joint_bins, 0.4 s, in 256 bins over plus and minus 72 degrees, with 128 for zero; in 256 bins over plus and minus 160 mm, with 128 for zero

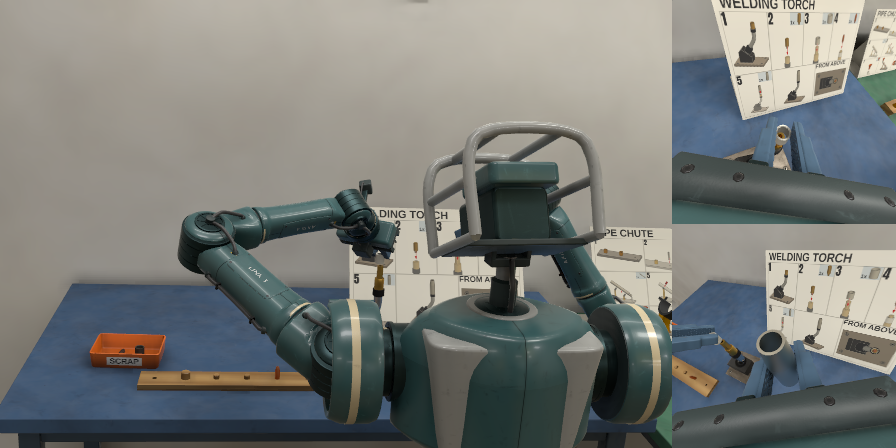R joints 71 21 -29 108 -130 96 22, 546 -82 295, 71 44 -54, 53 -85 1, 25. L joints 120 45 -102 109 -100 49 43, 552 94 249, 69 -41 -60, -51 -86 0, 18. Torso joints 264. Base. Camera -1068 371 766, 96 -11 -27, -10 -99 5

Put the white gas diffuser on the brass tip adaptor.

128 128 128 128 128 128 128 0 126 127 127 127 126 127 129 33 128 128 128 128
